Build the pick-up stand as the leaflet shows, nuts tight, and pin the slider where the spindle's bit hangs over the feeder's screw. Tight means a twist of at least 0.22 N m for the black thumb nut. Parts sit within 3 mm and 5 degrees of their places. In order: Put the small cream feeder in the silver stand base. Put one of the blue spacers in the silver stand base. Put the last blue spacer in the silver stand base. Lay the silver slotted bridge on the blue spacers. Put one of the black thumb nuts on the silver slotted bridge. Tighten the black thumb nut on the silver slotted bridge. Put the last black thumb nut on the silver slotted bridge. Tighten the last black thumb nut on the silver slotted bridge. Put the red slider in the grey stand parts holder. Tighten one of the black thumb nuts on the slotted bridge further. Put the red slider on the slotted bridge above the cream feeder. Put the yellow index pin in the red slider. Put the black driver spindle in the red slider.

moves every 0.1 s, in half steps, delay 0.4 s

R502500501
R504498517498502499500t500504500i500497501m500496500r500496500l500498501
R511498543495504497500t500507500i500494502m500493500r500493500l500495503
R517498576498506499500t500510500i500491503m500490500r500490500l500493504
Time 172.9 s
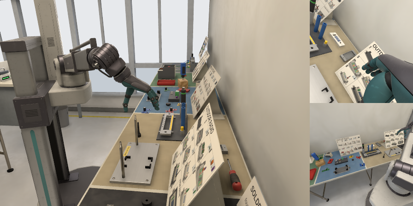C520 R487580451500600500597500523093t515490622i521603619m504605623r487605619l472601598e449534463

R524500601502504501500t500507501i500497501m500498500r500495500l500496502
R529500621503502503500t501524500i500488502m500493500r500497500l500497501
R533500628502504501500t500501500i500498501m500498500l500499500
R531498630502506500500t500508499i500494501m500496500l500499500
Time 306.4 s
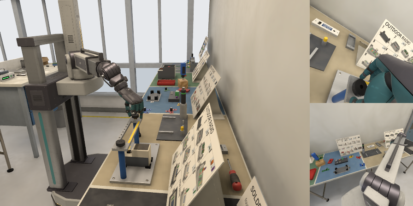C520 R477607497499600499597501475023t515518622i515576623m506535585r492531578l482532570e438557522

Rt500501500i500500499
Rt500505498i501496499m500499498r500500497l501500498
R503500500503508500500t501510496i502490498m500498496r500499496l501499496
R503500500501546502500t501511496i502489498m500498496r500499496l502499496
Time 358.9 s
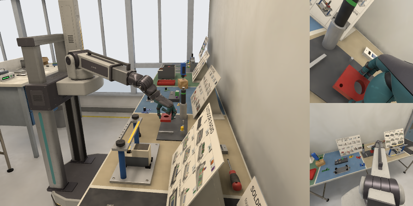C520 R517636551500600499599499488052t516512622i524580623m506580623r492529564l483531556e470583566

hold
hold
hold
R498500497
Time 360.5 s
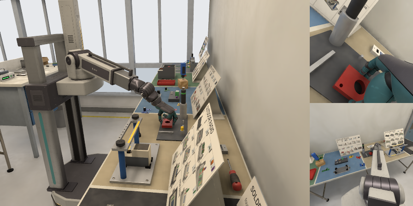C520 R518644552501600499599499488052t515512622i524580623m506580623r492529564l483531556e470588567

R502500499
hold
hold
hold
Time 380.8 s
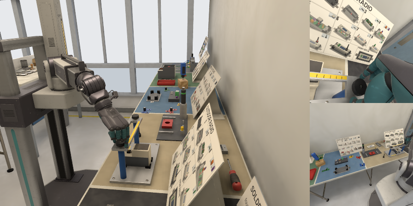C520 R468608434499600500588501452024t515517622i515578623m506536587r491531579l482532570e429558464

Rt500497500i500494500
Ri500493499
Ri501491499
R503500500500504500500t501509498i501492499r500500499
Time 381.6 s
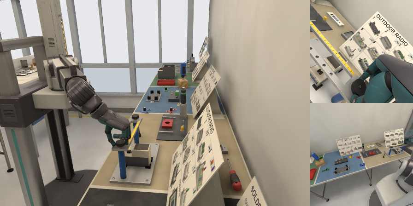C520 R468608434501600500600499510014t515523622i516567623m506536587r491531579l482532570e430558450

R501500502498564501500t504522493i502477494m501498496r500499496l501499496
R501500502498562501500t505524491i503474492m501499496r500499496l501499496
R501500502498562501500m500499496r500499496l501500496
R501500502498562501500m500499496r500499496
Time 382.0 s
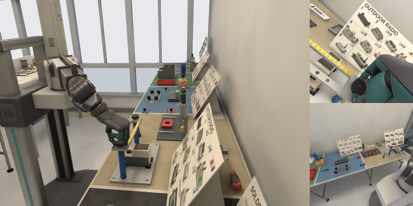C520 R468608434500600501596500471010t514526622i516567623m506534582r491530574l483531565e429558460

R501500502498562501500t504524492m500499496r500499496l500500498
R504500502498562501500i503475493m500499496r500499496l500500498
R501500502500564500500
R501500502500564500500i502474492m500500497r500500496l500501499
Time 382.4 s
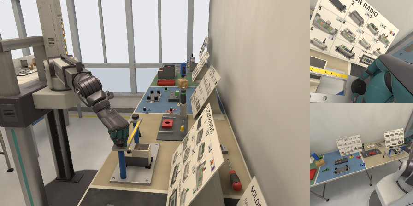C520 R468608434500600500577500436009t514526622i517567623m507532577r492529570l484530560e432558471

R504500502500564503500
R503500500500562503500
R501500502500564503500i504475493m500501498r500501497l501500500
R501500502500564503500
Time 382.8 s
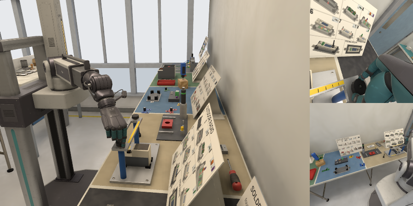C520 R468608434501600501541500409008t514526622i518567623m507531573r492528567l483530558e439558479

R503500500500564503500
R503500500498558501500t503518494i503481495r500500499
R501500502500536500500t501506498i501494499
Rt501500500i500501500r500500501l500500501
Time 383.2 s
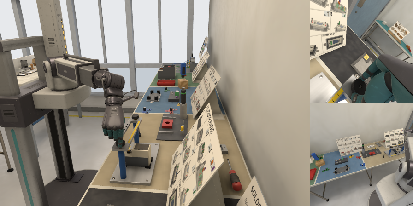C520 R468608434501600500497500400008t515526622i515567623m507532570r492529565l483531556e450558481

Rt501499500l500500501
R503500500501498502500i499500500l500500501
Rt501499500i499500500r500500499l500500499
R503500500500496500500t501497500i500502500l500500499
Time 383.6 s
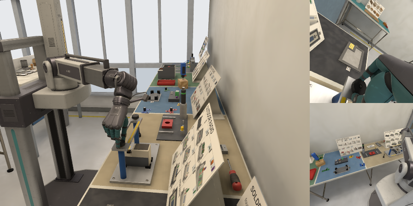C520 R468608434501600500465500406011t514525622i515569623m507533570r492529565l483531556e457558480

R501500502500484500500t501493500i501506500m500500503r500500503l500500503
R501500502500470500500i500508500m500499508r500499505l500500505
R500500500500464500500t500496500i500505500m500501507r499502509l500501509
R502500499498462501500t500499500m499503508r499502507l500500505
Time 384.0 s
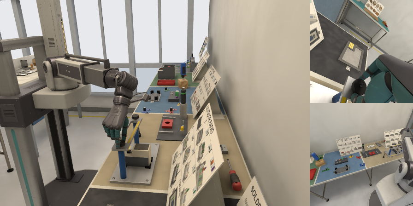C520 R468608434500600500466500406013t515524622i515570623m507533570r492529565l483531556e457558480

R503500500500464500500m499503508r499501504l500501507
R503500500500458500500m500502507r500501504l500501506
R501500502502434499500m500501505l500501502
R501500502502406499500m500501503r500501502l500501502
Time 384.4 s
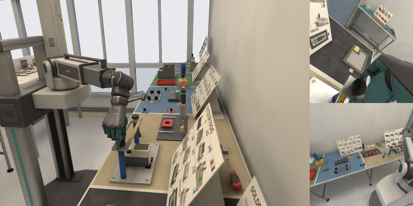C520 R468608434500600500487500401022t515518622i515577623m507533577r492529572l483531563e451558481

R500498500500392497500m500501502l500501502
R502498499500390497500l500500503
R502500499500390497500l500500502
R503500500500388497500t500501500i500504500
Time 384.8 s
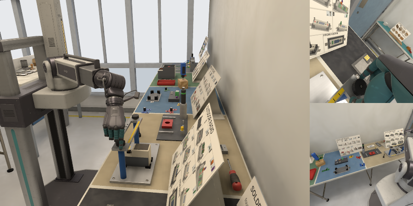C520 R468608435499600501527501404024t515518622i515577623m506535585r492531577l482532568e440558479

R503500500500388497500t500505500i500501500
R503500500502396499500t500508500i500496500
R502500499503432498500t500511500i500493500
R502498499503472498500t500511500i500494500
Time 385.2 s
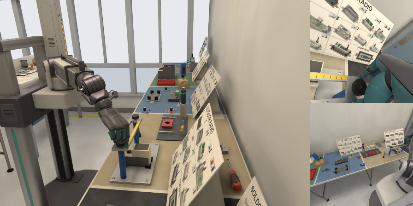C520 R468608435499600500588501452024t515518622i515578623m506536586r491531579l482532570e429558464

Rt499498500i500494500
R504500502t499496499i500493499
Ri500491499
R503502500501504502500t500509498i501492499r500500499
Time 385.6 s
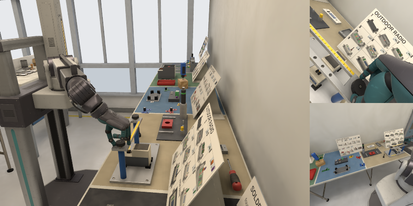C520 R468608434501600499599500510015t516525623i515574623m506536586r491531579l482532570e429558450

R501500502501526502500t501518496i502486498m500499496r500499496l501499497
R501500502501550502500t501519496i502484497m500498496l501499496
R501500502500560500500t501513497i501488498m500498496r500499496l502499496
R501500502498562501500t505515496i502486497m500498496r500499496l502499496
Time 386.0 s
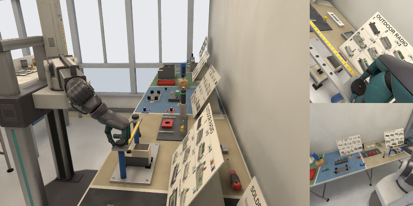C520 R468608434501600500599499511015t515522622i515568623m506536586r491531579l482532570e430558450

R500500500498564501500t506518495i502484497m500498496r500499496l501499496
R500500500498564501500t507520494i502481496m500499496r500499496l501499496
R500500500500564500500t508522493i503478494m500499496r500499496l501500497
R501500502500564500500t508524491i503476493m500499496r500499496l500500497
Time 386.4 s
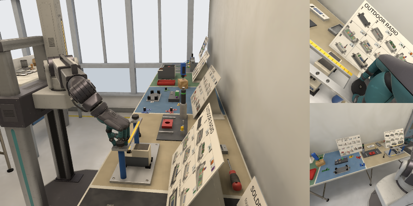C520 R468608434500600501597500477010t512525622i515566623m507534582r492530575l483531566e429558461

R500500500498564501500t509525491i503475493m500499496r500499496
R501500502498560501500t510525491i502476493m500499496r500499496l500500498
R500500500498548501500t512525491m500500496r500500496
R500500500498532501500
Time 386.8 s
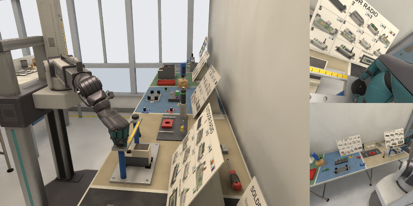C520 R468608434500600501577500437008t511526622i517566623m507533577r492529571l484530561e432558471

R500500500498524501500m500501498r500500497l500501499
R501500502500492500500t514526490i504477493m500500498r500500497
hold
hold
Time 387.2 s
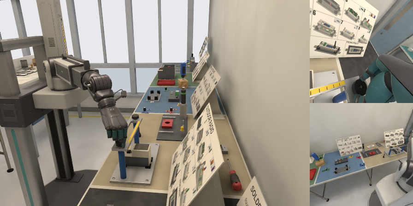C520 R468608434501600500549500413008t509526622i515566623m507532572r492528567l483530558e437558477

hold
Rt512525490r500501498
R503500500500506500500t513530487i504470490
R503500500500514500500t513531486i504468489
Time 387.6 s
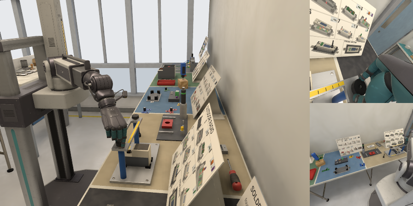C520 R468608434501600500551500414008t512527622i517567623m507532570r492528565l483531556e436558477

R503500500501522502500t514532486i505469490
R503500500500496500500i505470490
hold
Ri504469489
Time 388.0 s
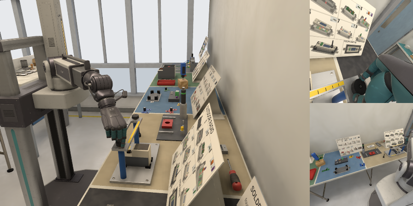C520 R468608434501600500547500412007t511527622i515566623m507532570r492529564l483531556e437559477

hold
hold
R503498500t511524491i503478494
Rt504507498i501494499r500500499
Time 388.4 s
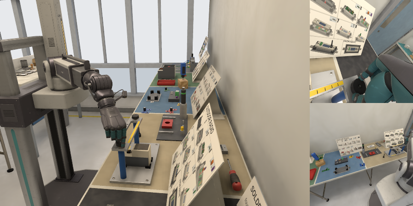C520 R468608434501600500550499413007t513527622i517566623m507532570r492529564l483531556e436559477

Rt501500500i501500500r499500500
R501498502t501500500i501501500r499500500
Rt501500500r500500499
Rt501500500i500501500r500500499
Rt501497500i500502500
Rt502493499i500507500m500500503r500500503l500500502
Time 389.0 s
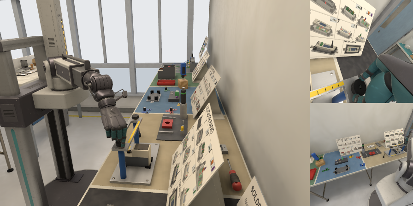C520 R468608434501600500550500413010t512524622i516568623m507532570r492529564l483531556e436558477

R503500500t502492500i499510500m500502511r500499506l500500508
Rm500502508r499501509l500500506
Ri499503500m500503509l500501509
Rt501499500m500502507l500501505
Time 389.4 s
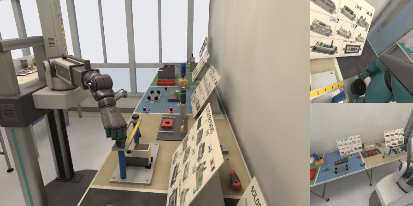C520 R468607434501600500549499413018t514520622i516574623m507532572r492529566l483531558e436558477

R503496500m499502507r500501503l500501504
R503478500m499501503r500501503
R502456503m500501502l500501502
R508450519500496500500l500501502
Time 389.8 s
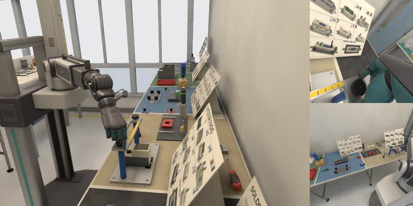C520 R468607434501600500549500413026t515516622i515579623m507535584r491530575l482531566e436558477

R519456541500490500500l500501502
R534472572501484502500
R542484598501478502500
R549496615500474500500l500500501
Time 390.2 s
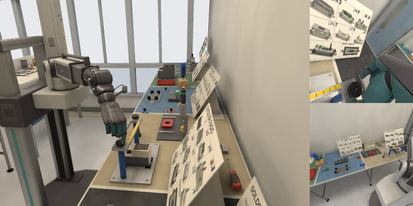C520 R469600436501600500550499413027t515516622i515579623m506536586r491531577l482532568e436552478

R551504621500472500500
R553510619500472500500l500500501
R552512618501472502500l500500501
R552518618503472500500
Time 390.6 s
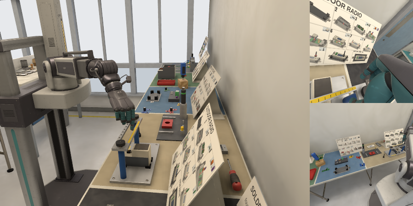C520 R477596454501600500562499422027t515516622i515579623m507536586r491531578l482533569e440549492

R553524617503472500500
R554528614502472499500
R555532613502472499500
R557540612503474500500
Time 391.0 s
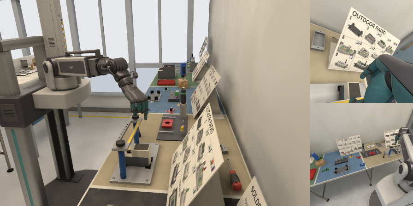C520 R488599482500600499578500437027t515516622i515579623m507536586r491531578l482532570e445551510

R557546609503474500500
R556548607502474499500
R552552608502474499500
R546556607502474499500
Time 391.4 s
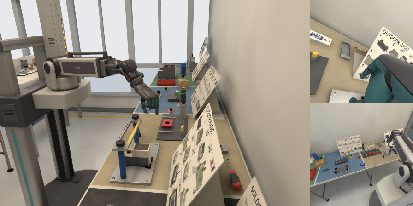C520 R498605503500600500587500451027t515516622i515579623m507536586r491531578l482532570e451556526

R544558606502474499500
R541560606500476500500
R537560604501476502500
R529552590503480500500
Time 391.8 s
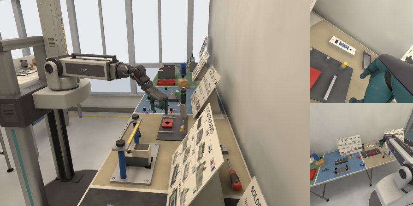C520 R509615525500600499595500468027t515516622i515579623m507536586r491531578l482532570e458565540

R524542571502484499500
R516526543502490499500
hold
hold
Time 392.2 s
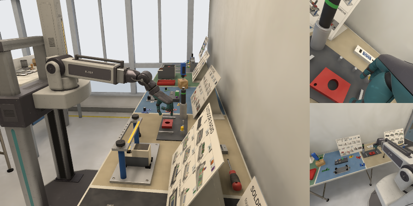C520 R516627546499600499599501484027t515516622i515579623m507536586r491531578l482532570e465574553

hold
R502502499
hold
R500502497
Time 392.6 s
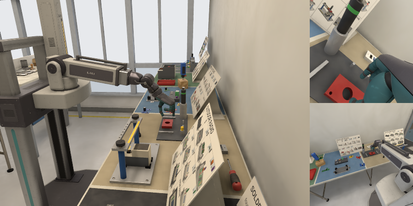C520 R518630552500600500599500489027t515516622i515579623m507536586r491531578l482532570e466576556

hold
hold
hold
Ri500501500
Rt500496501i501506500m499504508
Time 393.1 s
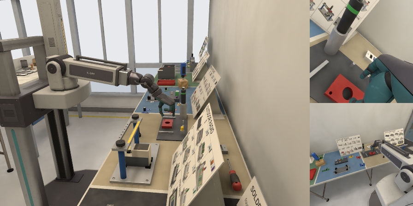C520 R518630552500600500599500489027t515516622i515579623m507536586r491531578l482532570e466577556

Rt500487502i501515499m498517524
Rt500479501i504520497m497545535
Rt500480499i507518496m499554527
Rt500487498m502544511
Ri504504499m503528501
Rm502514499
hold
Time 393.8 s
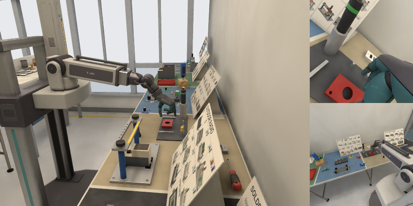C520 R518630552500600500599500489067t515499624i518596621m504566619r491531578l482532570e466577556

R500508500t500503500i501498501m500497499
R498526501500498500500t500506500i500495502m500492500
R498544501t500509500i500492502m500490500
R497554500t500505500i500496501m500495500
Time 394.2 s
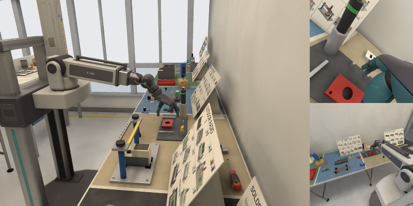C520 R518630552500600500599500489093t515490622i523603619m506604623r491531578l482532570e466577556

R497552500t500505500i500495501m500496500
R500538500t500505500i500494501m500496500
R502522499m500496500
R500510500t500501500i500496501m500499500
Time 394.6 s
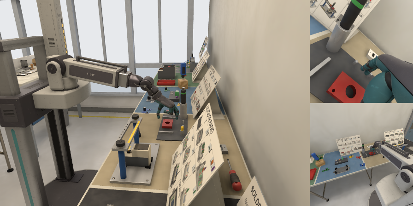C520 R517638552500600500599500490082t515498622i524596621m506595623r491531578l482532570e466583556

Rt500502500i500499501m500499500
R502500499
Ri500494500m500498500
Rt500504500i500495500m500495500
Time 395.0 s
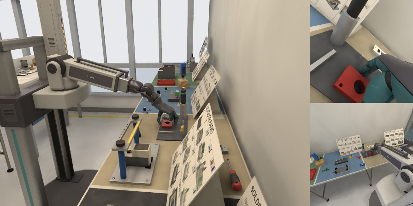C520 R517644552500600500599500490073t515503622i524590622m506591623r491531578l482532570e466588556

Rt500504500i500495500
Rt500504500i500494500m500495500
Rt500503500i500494500m500495500
Rt500503500i500499500m500495500
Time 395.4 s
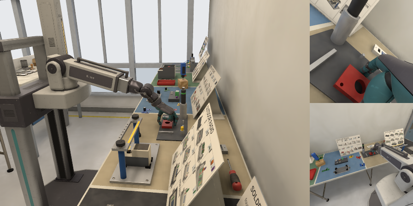C520 R517644552500600500599500490067t515505622i523585623m506589623r491531578l482532570e466588556

Rt500503500m500495500
Rt500499500m500495500
Rm500494500
Rt500507499i500496500m500497499
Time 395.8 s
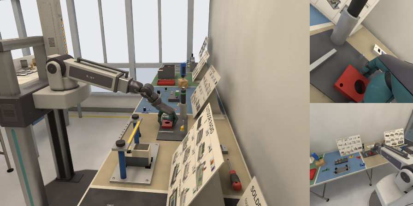C520 R517644552500600500599500490057t515509622i524581623m506583623r491531578l482532570e466588556

Rt500518498i500492500m500495499r500499496l501499497
Rt501525496i499488500m500491498l502499496
Rt501522496i499489499m500489497r500499496
Rt501522496i499487499m500487497r500499496l502500496
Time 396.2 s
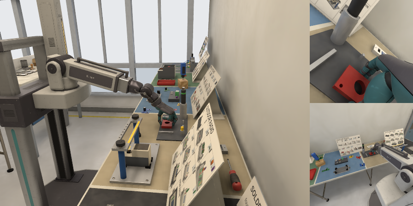C520 R517644552500600500599500490057t515508622i524582623m506579623r491531578l482532570e466588556

R502498499r500499496l501499496
R499480496i499488499r500499496l501499496
R497456490t502523495m499488497r500499496l501499496
R490430468r500499496
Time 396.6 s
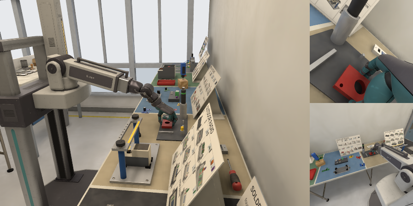C520 R517644552500600500599500490053t515512622i524580623m507580623r492530574l483531566e466588556

R482414439r500499496l500500498
R474410418r500499496l500501498
R468414407
R462420405
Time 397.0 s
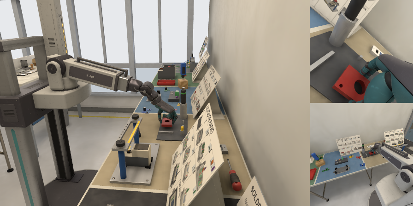C520 R516636550500600500599500490053t515512622i524580623m506580623r492528569l484530560e464581554

R457424401r500501498
R451428400
R446436399
R442446397t501522495r500501498
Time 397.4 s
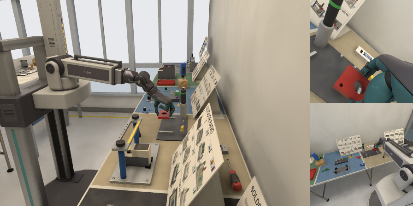C520 R511619534500600500599500490052t516513622i524580623m506580623r492527566l483531557e458566540

R441454392
R442466387
R444480383
R444492380
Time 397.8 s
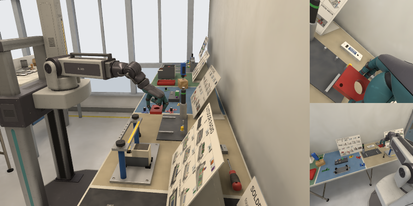C520 R498604511500600500599500490052t516513622i524580623m506580623r492528565l483531557e449555523

R444502380
R446514382
R447522388
R457528405
